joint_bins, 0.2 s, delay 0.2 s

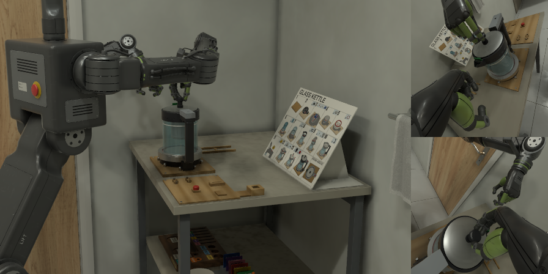R joints 88 11 -78 60 110 -73 -47, 543 49 248, -1 0 -100, -6 100 0, 21, tips 14 29 124, 24 66 125, 5 62 124, -10 40 60, -21 39 55. L joints 63 42 -39 76 87 -89 -43, 555 249 221, -1 2 -100, -37 93 2, 20, tips 17 -23 106, 17 -72 107, 6 -44 74, -10 -40 66, -21 -39 60. Torso joints 453. Base. Camera -842 -1546 623, 67 71 -24, 73 -69 0

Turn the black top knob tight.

143 133 106 155 88 144 229 15 128 128 128 128 128 128 128 128 128 128 128 128 128 128 127 128 128 128 127 128 128 128 54 128 128 128 128 128 128 128 128 128 128 128 128 128 128 128 128 128 128 128
